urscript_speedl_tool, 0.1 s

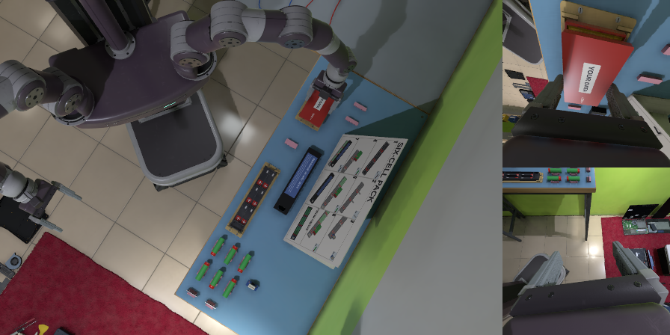R -531 1346 82, 56 73 -39, -42 -15 -89, 94. L 250 1493 466, -17 94 -30, 86 0 -51, 80. Base. Camera 1537, 1 99 16, 100 -1 0

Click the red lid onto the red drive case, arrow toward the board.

speedl(in_tool([0.000, 0.000, 0.000, 0.00, 0.00, 0.00]), a=5) # right
rq_move(0) # right
speedl(in_tool([0.025, -0.010, 0.023, 0.00, 0.00, 0.00]), a=5) # left
rq_move(77) # left
set_base([0.000, 0.000, 0.00])
